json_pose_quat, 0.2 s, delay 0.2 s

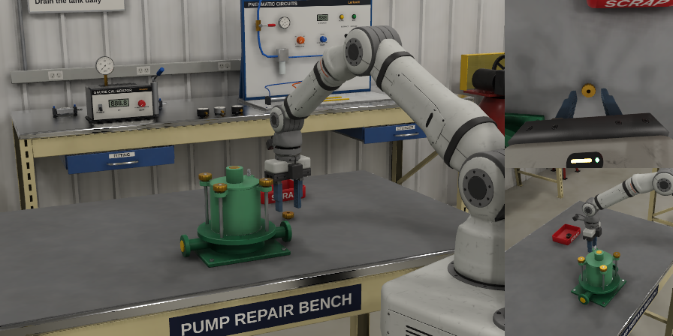R 719 -121 37, 0 0 -100, -17 -99 0, 46. Camera -557 1069 544, 74 -63 -23, -65 -76 -2
{"arm": {"position": [0.719, -0.121, 0.037], "rotation": [0.002, 0.997, -0.083, -0.001], "gripper": 0.046}}

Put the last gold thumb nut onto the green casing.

{"arm": {"position": [0.721, -0.121, 0.018]}}
